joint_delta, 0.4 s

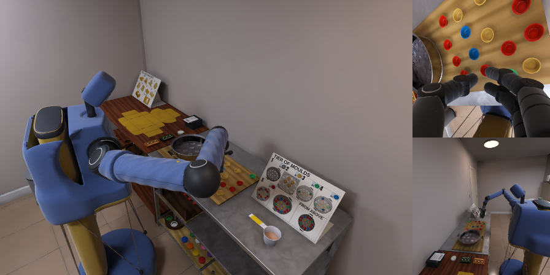R joints 131 59 -128 127 -49 18 -100, 645 -227 170, 13 44 -89, -15 -88 -45, 11, tips 0 -17 177, 15 16 178, -15 16 178. Torso joints 583. Base. Camera 60 -1252 1093, 39 76 -52, 90 -44 2

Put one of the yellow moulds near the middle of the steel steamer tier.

R427522541480384454500501t500500500i500500500m500500500 T501 B500500500
